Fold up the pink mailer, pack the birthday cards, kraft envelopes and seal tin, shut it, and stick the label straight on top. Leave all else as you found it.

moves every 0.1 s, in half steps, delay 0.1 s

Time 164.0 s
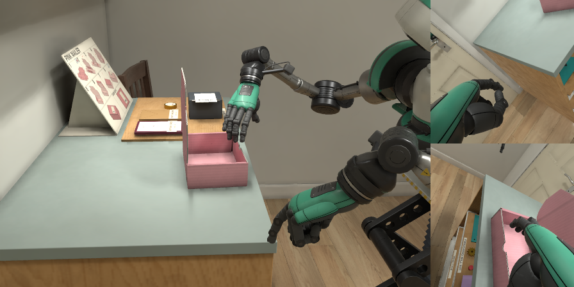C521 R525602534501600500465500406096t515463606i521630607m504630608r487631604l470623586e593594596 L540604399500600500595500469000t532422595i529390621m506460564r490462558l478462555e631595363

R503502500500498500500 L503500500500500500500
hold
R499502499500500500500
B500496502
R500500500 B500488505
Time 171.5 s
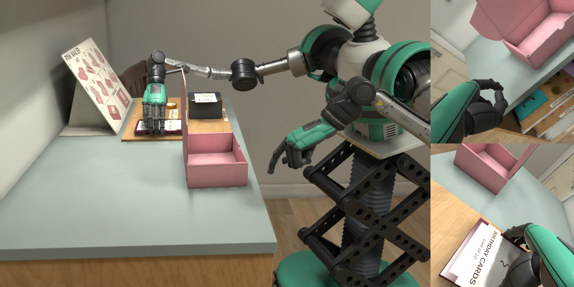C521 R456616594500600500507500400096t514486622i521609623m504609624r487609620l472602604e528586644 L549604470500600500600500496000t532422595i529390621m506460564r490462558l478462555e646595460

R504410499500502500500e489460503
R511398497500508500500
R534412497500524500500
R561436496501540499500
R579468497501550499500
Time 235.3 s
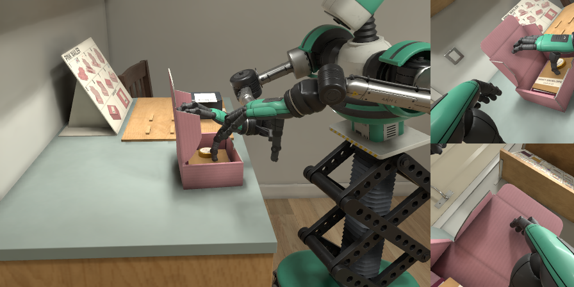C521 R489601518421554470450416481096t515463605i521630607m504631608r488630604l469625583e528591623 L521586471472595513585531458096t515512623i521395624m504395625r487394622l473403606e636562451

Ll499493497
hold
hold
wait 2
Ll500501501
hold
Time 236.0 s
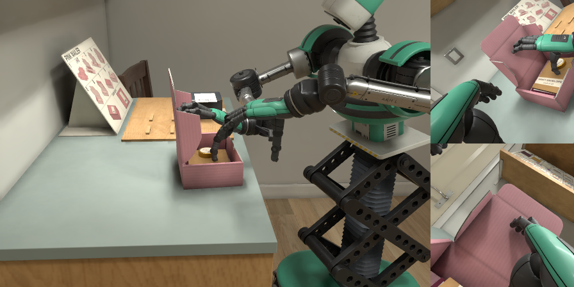C521 R489601518421554470450416481096t515463605i521630607m504631608r488630604l469625583e528591623 L521586471472595513585531458096t515512623i521395624m504394625r487394622l472395602e636562451

Lt500498501i500501501m500501500l500501500
L486484517500498500500t500489501i500511501m500506500r500506500l500504502
L463454542500494500500t500484501i500516501m500512500r500512500l500507504
L446432562500492500500t500487500i500513500m500512500r500512500l500509504
L442426566500492500500t500489500i500511500m500512500r500512500l500511503
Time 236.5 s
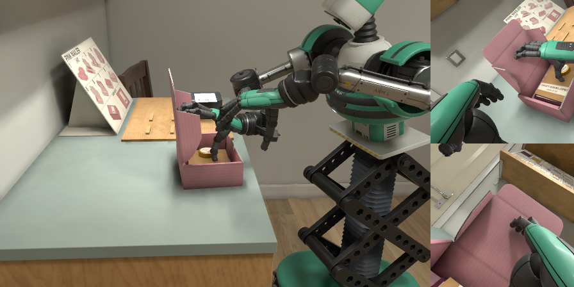C521 R489601518421554470450416481096t514463605i521630607m504631608r488630604l469625583e528591623 L517580476472595513586531461078t515499624i521408625m504403625r487403622l472403606e633561451

L442428566500492500500i500506500m500512500r500512500l500509502e429468506
L443428568500490500500t500493500i500505500m500511500r500511500l500507501
L441430568500488500500t500495500i500504500m500505500r500505500l500504500
L438434568501486501500t500498500i500502500m499500500r500503500
Rt503489489 L431438566500484503500t500494500i500504500m500501500
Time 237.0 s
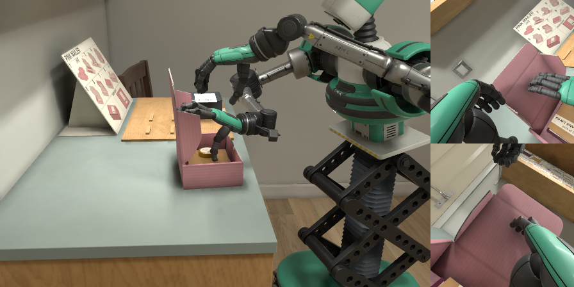C521 R489601518421554470450416481096t515463605i521630607m504631608r488630604l469625583e528591623 L502562494471595510590530468055t515488624i521418625m504418625r487418622l472417609e614553453

Rt503489490 L426444565500480506500t500499500i500501500m500501500
L421452565500476506500t500495500i500503500m500503500e422456547
L417460564501474504500t500502500i501500500m500501500e421452557
L414472561501478504500t500502500e424458562
L412488554500484506500i500499500
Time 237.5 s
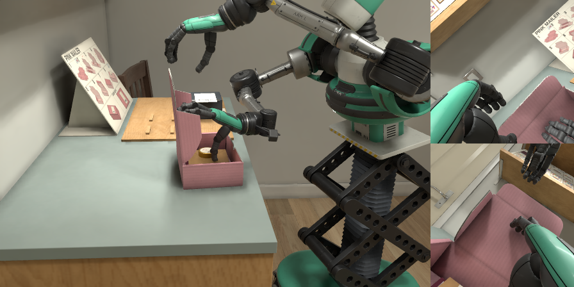C521 R489601518421554470450416481096t515463605i521630607m504631608r488630604l469625583e528591623 L485550509467594506593533484049t515484624i521421625m504420625r487419622l472417609e593543464

L412502548500488506500
L412512545500490506500
L429528540500494506500
L458548531
Rt502489490 L490554524500498500500
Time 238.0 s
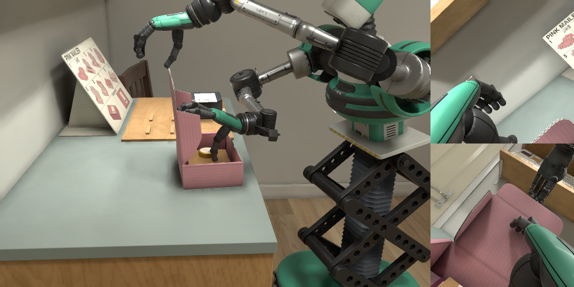C521 R489601519421554470449416481096t515463605i521630607m504631608r488630604l469625583e528591623 L464549522464593502593537494052t515487624i521420625m504420625r487419622l472417609e576539480

L513544524500498494500
Rt501490490 L528530525500500492500e506496492
Rm500500501 L540528525500500489500e510494490
L541532524500500486500t502504500e511498489
Rr499501500 L537544523499500482500t505506501e506502494
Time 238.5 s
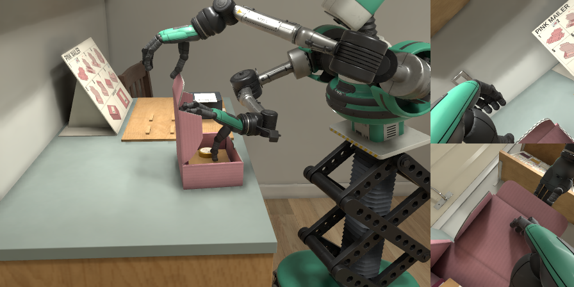C521 R489601518421553470451415481096t514463605i521630607m504629608r488630605l469625583e528591623 L469559529468595502595532495048t511483624i521420625m504420625r487419622l472417609e576540480

L527552521499498482500t506506501e499504499
Rt503489490 L520554517500494486500t506508501e499506499
Rm501502500 L514544511500494492500t507510501
Lt508512501
L500516503t507513500
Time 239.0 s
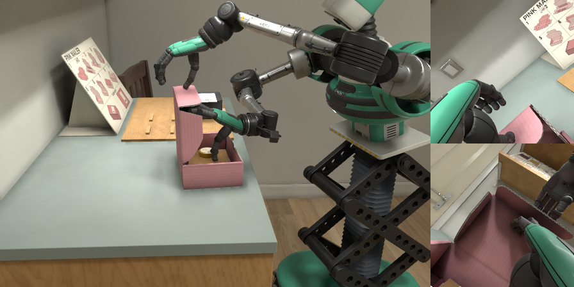C521 R490601518420552470451415482096t514463605i521630607m504629609r488631605l469625583e528591623 L476568533478598500598522497047t515482624i521420625m504420625r487419622l472417609e576541479

Rm501503499 Lt504511500
Lt502508500
Lt500505500
Lt499504500
R497512500t501502504i500494505m500495505r500494505l501496505 Lt498503500
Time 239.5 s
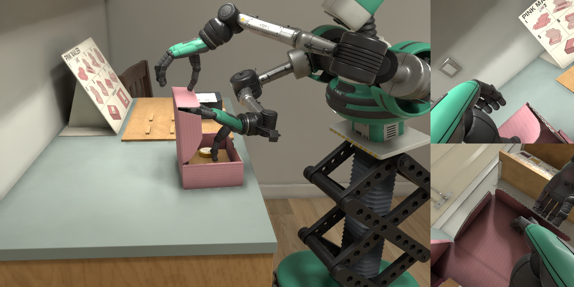C521 R489601518421553470450415481096t514463605i521630607m504630608r487631605l469625583e528591623 L476568533479598500598521498056t519490624i521420625m504420625r487419622l472417609e576541479

R500498497t501511510i500489509m500489509r500488509l502491510 Lt497502500
R501492499500500500500t501512510i500488509m500487510r500488510 Lt497501500
R503490500500500500500t501511508i500489509m500487509r500488509l501492508 Lt497499500
R507490501t500507505i500489508m500488508r500488508l501491508 Lt496498500
R508492503501500499500t500505503i500488507m500488506r500487506l501489508
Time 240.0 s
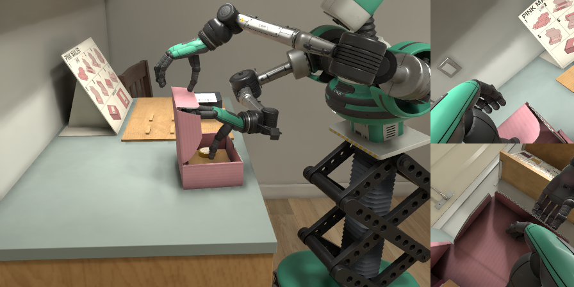C521 R490599518421554470450416481096t515475616i521616619m504615620r487615617l471614595e528591623 L476569533479598500598521498057t517491624i521420625m504420625r487419622l472417609e576541479

R510492501500500497500t500504502i500486505m500487503r500487503l501490507 Lt496497500
R510494501501500496500t500505503i500486503m500488502r500488501l500491506 Lt497497500
R516490504503500494500t500508504m500490501r500488500l500492504 Lt497497500
R524484507504500487500t500508504i500491500m500488500r500488500l500494503 Lt498497500
R534476509507500482500t500511504i500489500m500489500r500489500 Lt498497500
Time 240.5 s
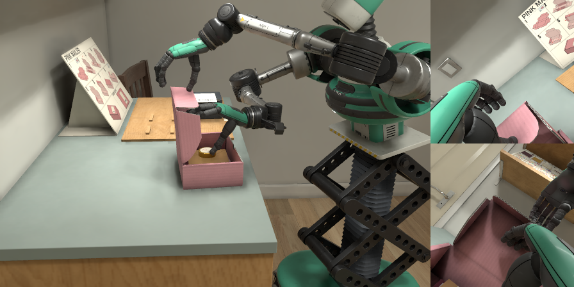C521 R493597519423556471447417480096t515483621i521597625m504598626r487596622l472599605e528591623 L476569533479598500598521498054t515489624i521420625m504420625r487419622l472417609e576541479

R541472513508500480500t500511502i500490500m500495500r500495500e494484497
R548472525508498477500t500510501i500495500m500495500r500497500l500496502e493484510
R557474545511494472500t500510500i500498500l500493503e494488528
R551476571513488467500t500510500l500492503e494488562
R532478595516478467500t500501500i500498500l501496501
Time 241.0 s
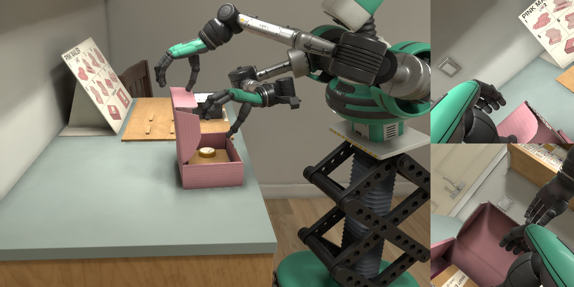C521 R506591527438574474432433471068t515502625i521585625m504585625r487586622l472591608e527588626 L476569533479598500598521498052t515486624i521420625m504420625r487419622l472417609e576541479

R507482612517470469500t500504500i500496500m500498500l501497500
R484484617517464472500i500501500m499500500l500499500
R462490615516458476500i500502500 Lt499499501
R442494606514454480500t500499500i500502500e568446658
R425500598511450483500t500504500i500497500m500499500
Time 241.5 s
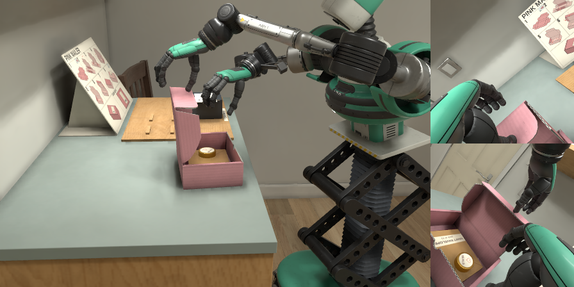C521 R505588555465590472432456441063t515507625i521584625m504585625r487586622l472587609e532582661 L476569533479598500598521498051t514486625i521420625m504420625r487419622l472417609e576541479

R414502589508450483500t500501500i500501500m501500500 L500506497
R404518568503456480500t500502500i500499500m500499500 L506508497t500500499
R395544537501464473500i500502500m500501500 L511508497
R395570503500470466500i500501500 L516510499t501501499
R400584479500476463500 L520510500
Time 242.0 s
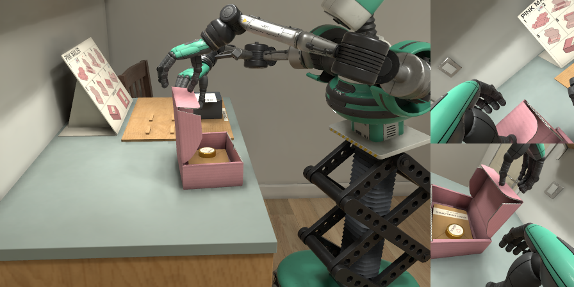C521 R483594571494595470453471417061t515508625i521584626m504584625r487586622l472587609e541575677 L478569534479598500598521498051t514485624i521420625m504420625r487419622l472417609e576541478

R424580455501482465500 L524512501t501501500
R458566429501488470500 L528514503500500497500
R489548409501492476500 L534518503t500501500
R509538404501494482500e473506411 L537520503500500497500t501501500
R520528415500494489500 L537522503500500497500
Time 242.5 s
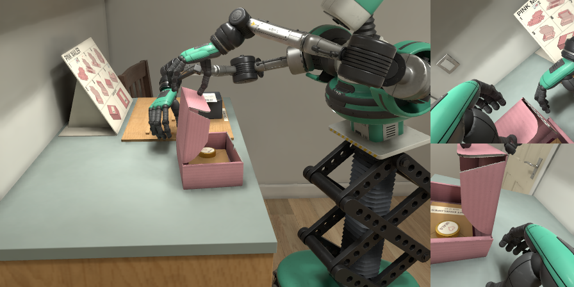C521 R471611555525593472458484411061t515509625i521585626m504585625r487586622l472587609e528582651 L485572535480598500598520498051t515486624i521420625m504420625r487419622l472417609e579541475

R527518439497492494500 L535524504500500494500
R524508465496494499500 L528522506t500502501
L516514501
R503500497
hold
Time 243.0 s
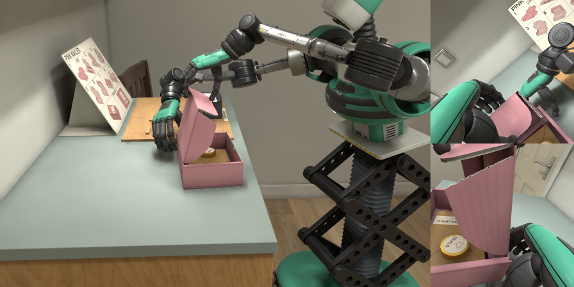C521 R476614544530591471462484409061t515509625i521585625m504585625r487586622l472587609e526584641 L491576535482598500598518498052t515487625i521420625m504420625r487419622l472417609e582543472

hold
L504516501499500484500e492492508
L511528503500500469500
L514536503499500462500
L516538504499500465500
Ri500499500 L521542504500500480500t499499499
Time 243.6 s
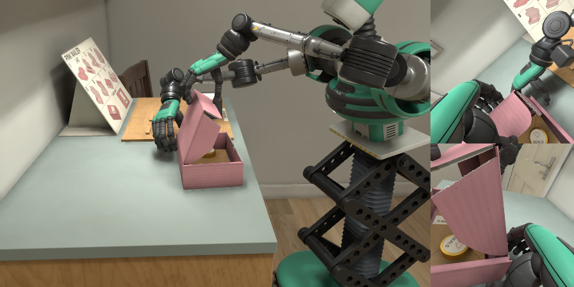C521 R476614544530591471462484409061t515509625i521585625m504585625r487586622l472587609e526584641 L494580536500600500600500498054t516488625i521419625m504420625r487419622l472417609e579542475

L527546504500500497500t499496499i500502500m500501500r500505500l500505500
L528552500501500516500t500490499i500505500m500502500r500506500l500506500
L525550500500500528500e534520460
L518548499500500537500i500503500e535520462
L513542499501502535500t500490500
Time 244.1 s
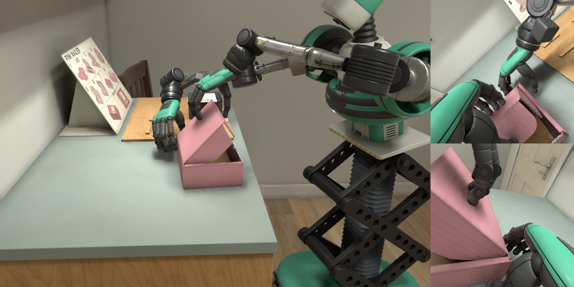C521 R476614544530591471462484409061t515509625i521585625m504585625r487586622l472587609e526584641 L499591537498600500600502499056t516490624i521420625m504420625r487424622l472422609e581546471

L506530500501502521500t500491500
hold
Lt499494500
L497504500500500500500t499496500
R500500500i501499500 Lt499497500i500499500
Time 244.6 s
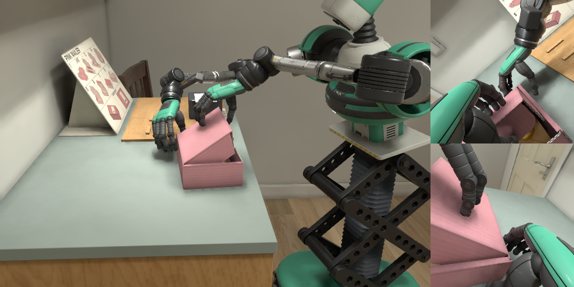C521 R476614544530591471462484409061t515509625i521585625m504585625r487586622l472587609e526584641 L501596537481598500598519498053t515488625i521421625m504421625r487425622l472423609e585549467

Lt500498500
L500506500500500503500m500499500
L506518500500500514500t499498500
R500500500500498500500 L513530499500500525500t499496500
L518534501501500527500t500493500i500501501m500501500
L521530501501500518500t500490499i500503500
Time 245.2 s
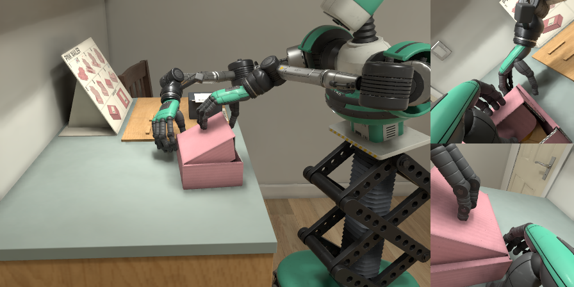C521 R476614544530591471462484409061t515509625i521585625m504585625r487586622l472587609e526584641 L502599537473596500596527498056t515490625i521419625m504420625r487425622l472423609e587552465

L520520503500500494500m500503500
L520510506499500473500t500492499m500505499r500501500e494478506
L517500506499500462500t499495500m500507499e486464517
L513500504499500459500t500493500i500505500m500506499r500501500
L510502504501500459500t500494500i500505500m500505500r500501500l500502500
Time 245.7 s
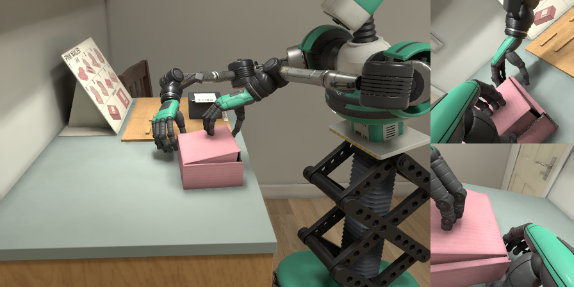C521 R476614544530591472463484409061t515509625i521584625m504585625r487586622l472587609e526584640 L507603538480598500598520499050t516485624i521420625m504419625r487425622l472423609e587551465

L510510504500502460500t500504500i500498500m500499500r500494500l500494500
L508514503500502466500
Ri499500500 L504518501500500477500i501497500l500495500
L504514501501500487500i501499500
L503506500500500494500
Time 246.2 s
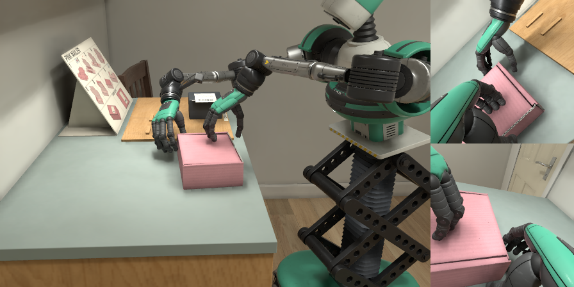C521 R476614544530591472463484409061t515509625i521584625m504585625r487586622l472587609e526584640 L510605539511599500599489498051t515486624i521419625m504420625r487420622l472417609e582549470

hold
L501508501i501501501
Li501502501
hold
R499498501500502500500 L501506501500500500500
R493496501503506500500 L500494500499500507500
R486492503506512500500 L500482500500500514500i501502500
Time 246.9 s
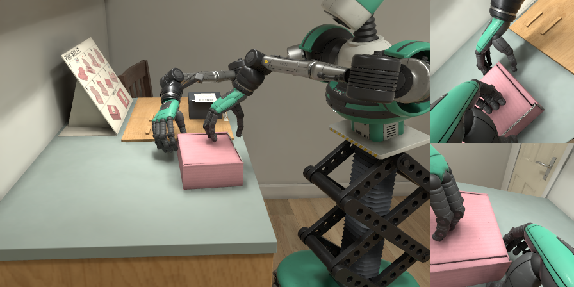C521 R476614544530591471462484409061t515509625i520584625m504585625r487586622l472587609e527584640 L510605538511599500599489499052t515486624i521419626m504420625r487420622l472417609e582549470

R483488503507514501500 L497468500500500520500i500501500
R484488504507514501500 L497466497500500520500
R489492503 L499476499500500514500
R496496501501504501500
hold
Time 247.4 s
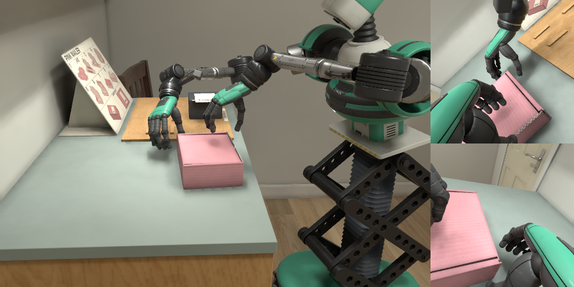C521 R473612544527592473453488412061t515509625i520584625m504585625r487586622l472587609e526581641 L509599538497600500600503498052t515486624i522420626m504420625r487420622l472417609e585548468

hold
hold
R500500500
L501500501
L504500501
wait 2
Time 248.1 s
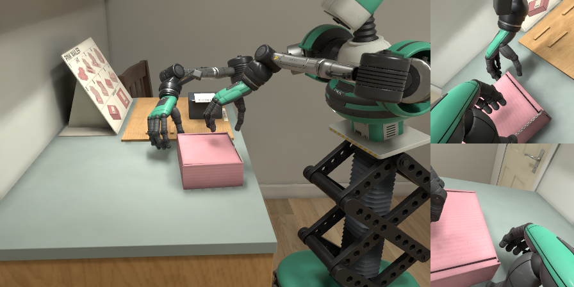C521 R472612544526593473453488413061t515509625i520584625m504585625r487586622l472587609e526581641 L509599538497600500600503499052t515486624i522420626m504420625r487420622l472417609e585548467

hold
R496490518501498504500 L504490510503520508500t500494500i499506499m500505500r500506500l500506500e517500486
R490480538503496511500 L508484517507540518500t500489500i499512499m500511500r500511500l500512500e535504473
R487472549504496516500 L513480518508548523500t500492500i500507500m500508500r500507500l500507500e544514467
R490468547504496516500 L513476518510548524500i500502500m501500500r500505500l500505500
